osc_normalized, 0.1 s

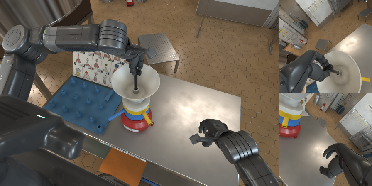R 396 -329 194, 1 0 -100, 96 26 1, 35, tips 15 22 124, 24 72 125, 7 72 125, -10 40 66, -21 39 60. L 473 -3 367, -2 0 -100, -100 3 2, 10, tips 16 -33 124, 24 -59 126, 6 -57 125, -10 -43 56, -22 -42 51. Base. Camera 62 -188 810, 56 23 -79, 39 -92 1

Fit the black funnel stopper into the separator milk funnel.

[0.000, 0.000, 0.000, 0.000, 0.000, 0.000, 0.27, 0.000, 0.000, 0.000, 0.000, 0.000, 0.000, 0.000, 0.000, 0.000, 0.000, 0.000, 0.000, 0.000, 0.000, 0.000, 0.000, 0.000, -0.029, 0.000, 0.000, 0.000, 1.00, 0.000, 0.000, 0.000, 0.000, 0.000, 0.000, 0.000, 0.000, 0.000, 0.000, 0.000, 0.000, 0.000, 0.000, 0.000, 0.000, 0.000, 0.000]
